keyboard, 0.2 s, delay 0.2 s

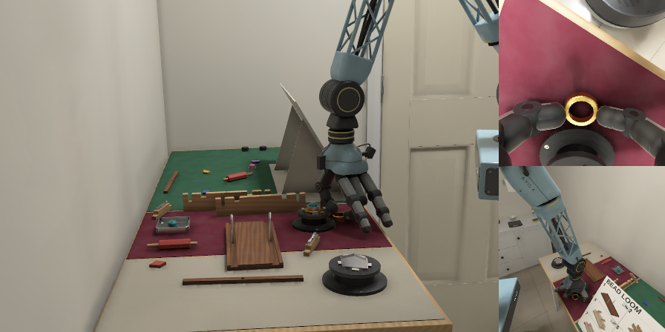R 199 457 1300, 0 100 0, 49 0 -87, 31, tips 0 -29 158, 30 124 157, 0 25 161, -30 125 157. Base. Camera 468, -1 25 97, 100 4 0

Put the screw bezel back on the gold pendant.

> r11 x16 thumb 0 1 0 index 0 -4 3 middle 0 -1 1 ring 0 -5 3
